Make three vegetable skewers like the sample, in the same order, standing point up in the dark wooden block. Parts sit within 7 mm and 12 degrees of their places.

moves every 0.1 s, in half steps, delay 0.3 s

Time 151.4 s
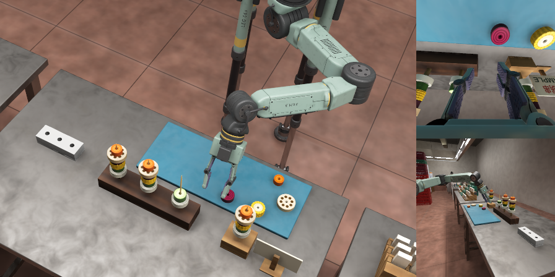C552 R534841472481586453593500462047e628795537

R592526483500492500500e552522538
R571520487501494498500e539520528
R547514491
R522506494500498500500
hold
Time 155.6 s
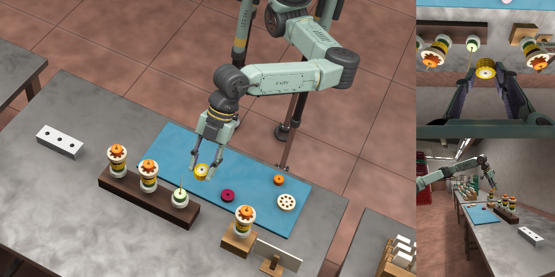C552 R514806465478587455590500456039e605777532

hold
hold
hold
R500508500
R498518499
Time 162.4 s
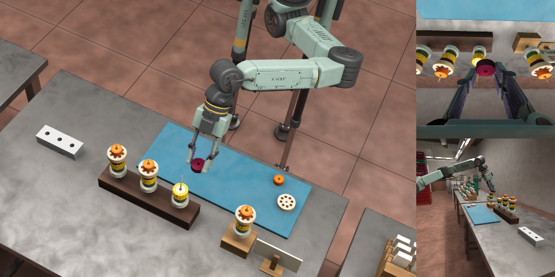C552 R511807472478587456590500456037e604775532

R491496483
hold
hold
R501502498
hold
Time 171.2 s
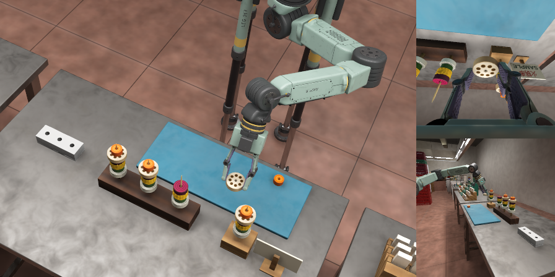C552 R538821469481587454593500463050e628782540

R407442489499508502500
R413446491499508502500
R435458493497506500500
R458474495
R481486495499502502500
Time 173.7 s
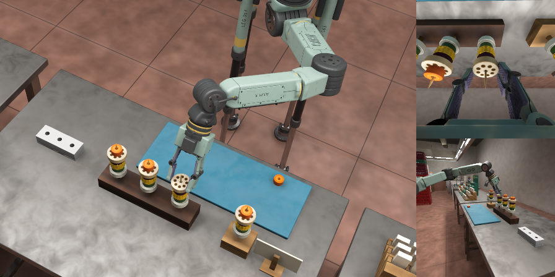C552 R504821465477587456589500454052e599781529

hold
R504500505
R506498512
R513496523
R523498533500500500496e532502507
R545510540500496500500
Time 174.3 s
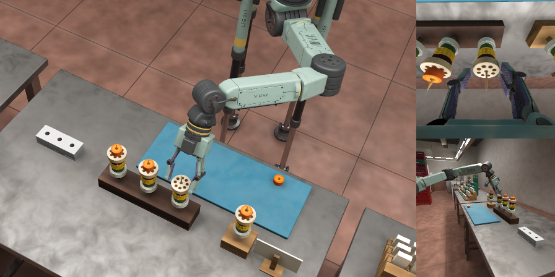C552 R504821465477587456589500454062e599781529

R569522541500490500494
R587530537500490500500
R594536535500492500500
R598540530502494501497
R599542529503494500494
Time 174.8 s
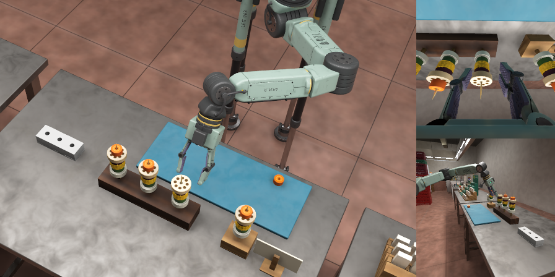C552 R513823473478586455590500457055e610781532

R599540529501492498500
R598540528501492498497
R599540529501490498500
R598542528503492500496e576528559
R596540529500492500500e574532565
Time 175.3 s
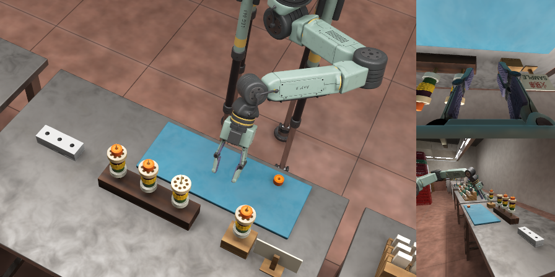C552 R540833482482586453593500463049e637786545

R598540528500492500497
R595538528501490498500
R589536526501492498500
R565528520501494498500
R543518513
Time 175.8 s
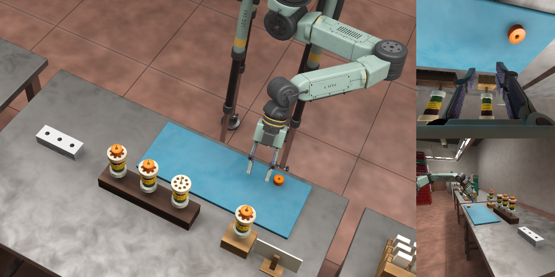C552 R562842489484586452595500469040e653792559

R521510506
hold
hold
hold
R500512500
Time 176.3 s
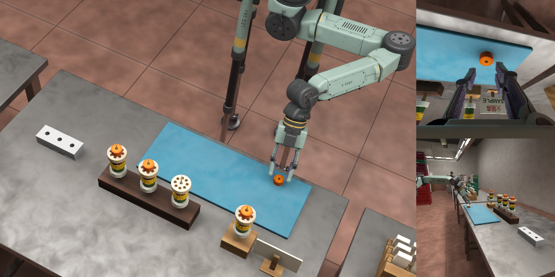C552 R577849494487587452597500474040e662795571

R500526500
R500534500
R500532500
R500518500
R500508500
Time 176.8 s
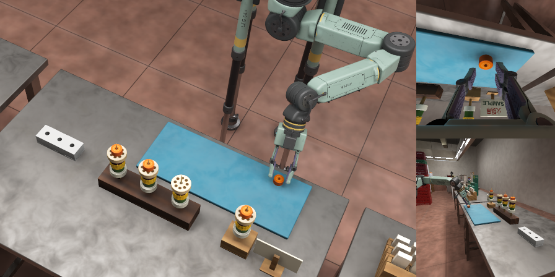C552 R578852493487587452597500474040e662796571

hold
R500500500500498500486
hold
R500498500500500500500
hold
hold
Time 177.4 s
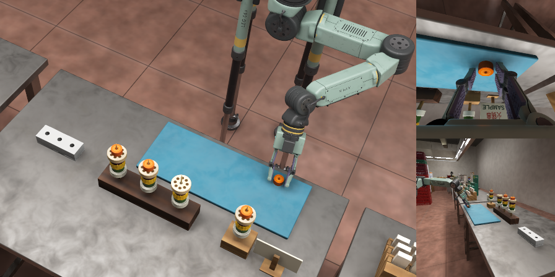C552 R577856493488587452597500475039e662798571

hold
hold
R500500500500500500497
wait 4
R500484500
R496464499
R472444491500504500500
R442432483500508500500
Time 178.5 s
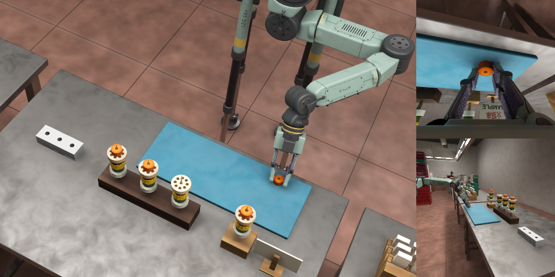C552 R578855493487587452597500474028e662798571

R420432479500508500500e451466436
R413434475500506500500
R411438474500506500500
R410438473500506500500
R407438473499508502500
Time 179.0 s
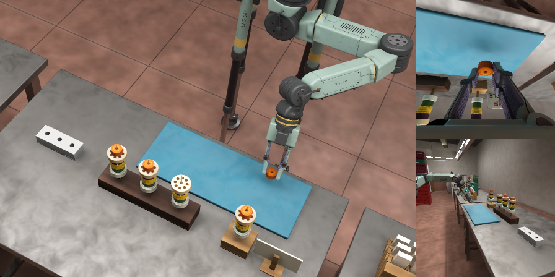C552 R568842491486587452596500470028e656791563

R406440475499508502500
R408440475498508499500
R408438475498508499500
R407440473499506502500
R410440473499506502500
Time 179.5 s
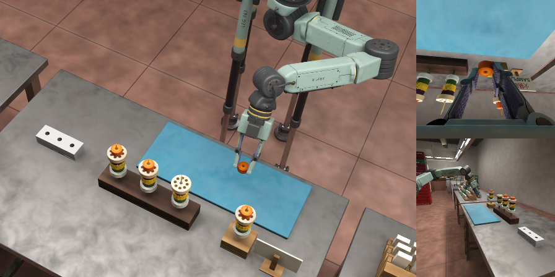C552 R542825483482587454593500464028e634780545

R408440469500506500500
R411444464500506500500
R416454455499508502500
R424462448497508500500
R446476453497506500500
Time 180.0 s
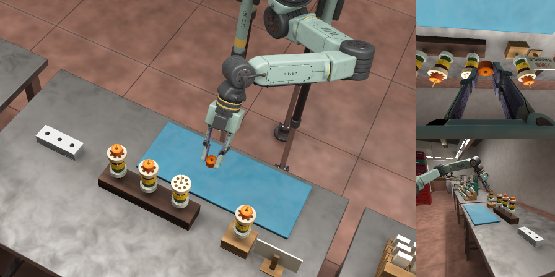C552 R519809476480587455591499459028e611772535

R467488464497504500500
R489498479
hold
hold
hold
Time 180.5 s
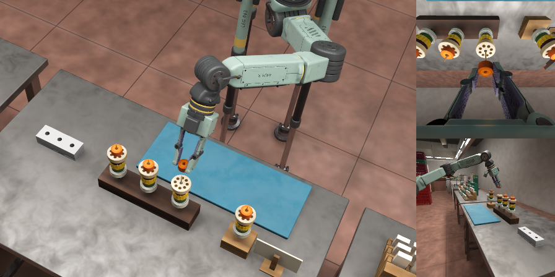C552 R504802466478587456589499454028e596772532

R500516497
R498532496
R500538497
R500534500
R502540501
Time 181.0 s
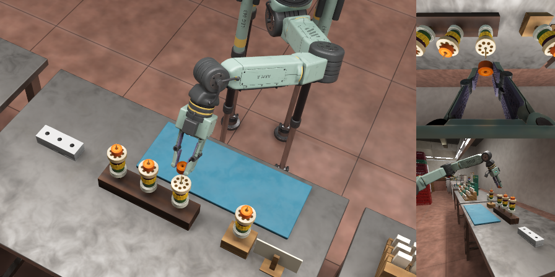C552 R504803465478587455589499454028e596772532

R500550503
R499542502
R499526502502502501510
hold
R500504500500500500500
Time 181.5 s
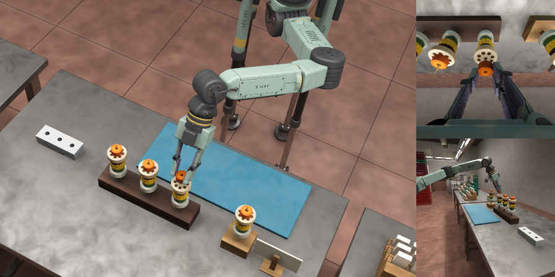C552 R504815465478587455589499454028e598778530

hold
hold
hold
R504498505500500500503
R507498513499500502511
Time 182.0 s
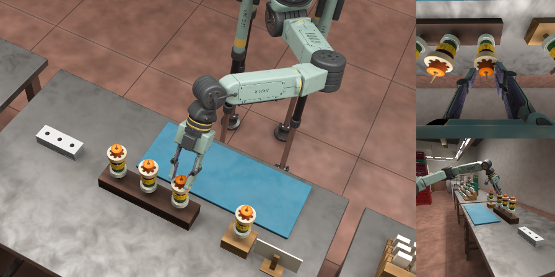C552 R504817465477587455589499454039e598778530

R514498524496500502500
R520496533495500504521e535498507
R525492550492500504500e550496514
R530488559492500504523
R534486567491500505500
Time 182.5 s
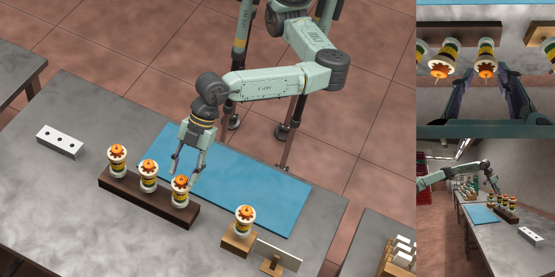C552 R506817469476585453589499454055e604778531

R533486566491500505522
R534486567491500505500
R534486564492500504518
R530488553495500504500
R521492542495500504500
